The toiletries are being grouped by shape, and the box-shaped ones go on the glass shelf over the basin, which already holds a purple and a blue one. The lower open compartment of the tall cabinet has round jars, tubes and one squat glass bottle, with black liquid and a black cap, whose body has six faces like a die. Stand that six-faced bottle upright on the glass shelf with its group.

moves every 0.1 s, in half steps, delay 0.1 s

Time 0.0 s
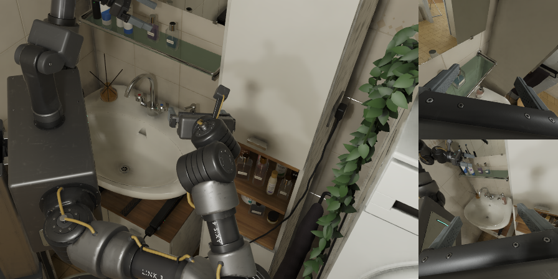C547 R508699452484548587599511512110e530708345 L474721578590544497496502400110e426642548

hold
R500504500 L500504500
R500514500e500514500 L500514500e500514500
R500530500e500530500 L500530500e499530498
R500544500e500544500 L500542500e500542500
R500552500e501550497 L500552500e501548508
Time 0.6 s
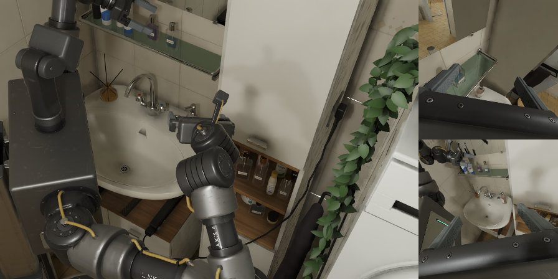C547 R508705452484548587599511512110e530713345 L474727578590544497496501400110e426647548

R500552500e501550497 L500554500e501548508
R500546500e500546500 L500546500e501546502
R500544500e500544500 L500544500e500544500
R499542498e500544500 L500542500e500544500
R500542500e500542500 L500542500e499542498
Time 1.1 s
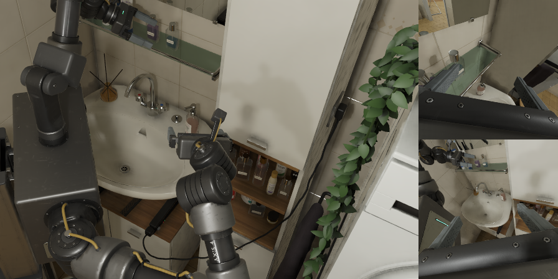C547 R508718452484548587599511512110e530726345 L474740578590544497496501400110e426659549

R500542500e500542500 L500540500e499542498
R500542500e500542500 L500542500e500542500
R500542500e500542500 L498544501e501544502
R500538500e500540500 L497540499e500542496
R500530500e499534503 L499528498e498536486
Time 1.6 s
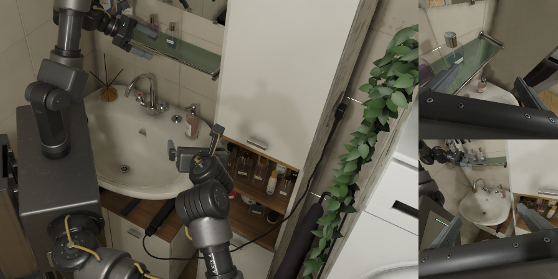C547 R508729452484548587599511512110e530737345 L474751578590545497496501400110e426670549

L500512500e499520487
hold
L500500500
R498502501
hold
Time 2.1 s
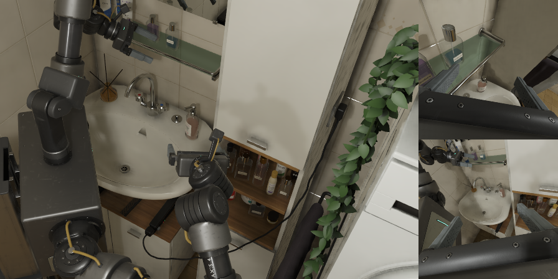C547 R508730452484548587599511512110e530739345 L474752578590544497496502400110e426673547

R500504500500500500474
R507526497495502498500
R517558493486502497500
R524588490481504495500
R530606490478504494500
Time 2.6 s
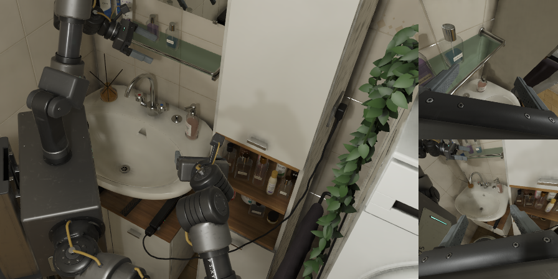C547 R511741451487555583599510509084e530741345 L474752578590544497496502400110e426673547

R533614491481504495500
R533616491483504496500
R534614493486506497500
R533612497490506496500
R532612500492506497500
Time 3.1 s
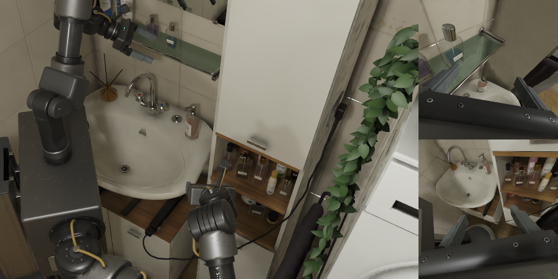C547 R520771449492566575600507504084e531754344 L474752578590545497496502400110e426673547

R531612502495506498500
R531612507497506499500
R532610509499508498500
R531608513501510497500
R532608515501510497500e487572499
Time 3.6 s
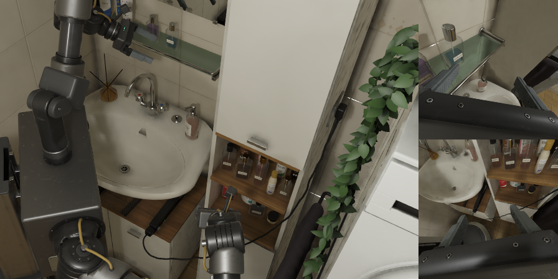C547 R528800451498568574600506498084e530774343 L474752578589545497496502400110e426673547

R532608519501510497500e486570503
R534608525501512497500
R535606533503514497500
R539602538501514497500
R542598543501514497500
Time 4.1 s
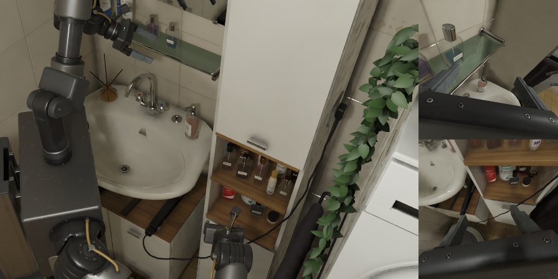C547 R537828458506567574599504488084e527793347 L474752578589545497496502400110e426673547

R542596550500512496500
R545590557502512495500
R548584565505514496500
R550578570507514495500
R551572576510514494500
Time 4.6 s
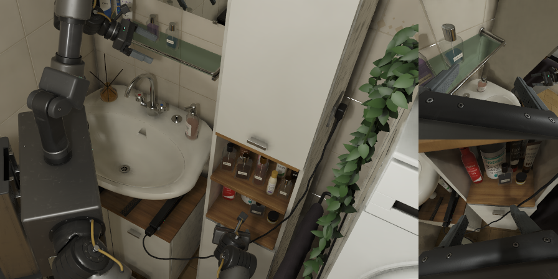C547 R548852473516565574598502478084e523810361 L474752578589545497496502400110e426673547

R551562583517514493500
R552556585523516493500
R549546584527518491500
R544536575528516489500
R529520549520512490500
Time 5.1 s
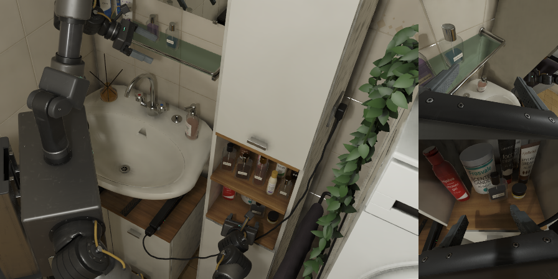C547 R560866494529550582594501466084e516824379 L474752578589545497496502400110e426673547

hold
hold
hold
hold
hold
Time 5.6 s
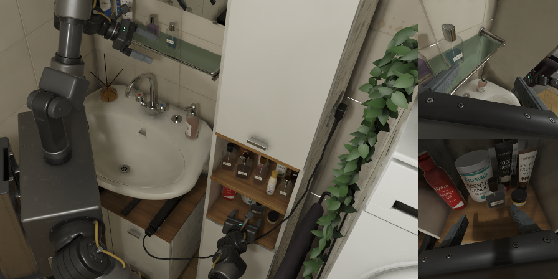C547 R562867496532546583593500464084e515826381 L474752578590544497496502400110e426673547

R501498502
R501498502
R503498501
hold
hold
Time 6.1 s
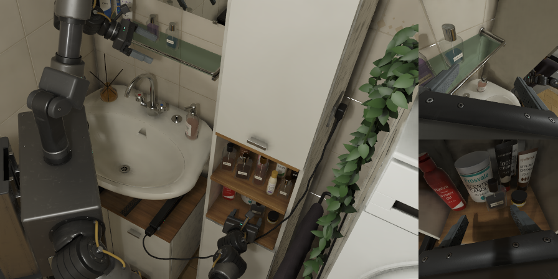C547 R562867496533546583593500463084e515826381 L474752578590544497496502400110e426673547

hold
R514510518503502497496
R528520536504504494500
R536522550506504493500
R539518553506500493500
R532512547505494496500
